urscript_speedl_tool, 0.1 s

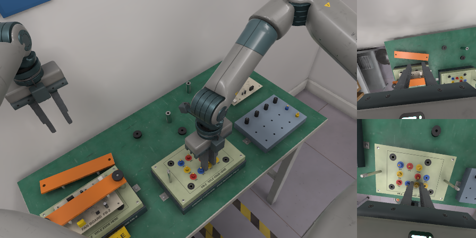R 36 746 436, 0 100 0, 79 0 61, 20. L -362 559 468, 0 100 0, 79 0 61, 35. Base. Camera 819, -6 77 64, 100 7 0

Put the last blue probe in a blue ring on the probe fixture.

speedl(in_tool([0.004, -0.001, -0.085, 0.00, 0.00, 0.00]), a=5) # right
rq_move(214) # right
speedl(in_tool([0.000, 0.000, 0.000, 0.00, 0.00, 0.00]), a=5) # left
rq_move(184) # left
set_base([0.000, 0.000, 0.00])
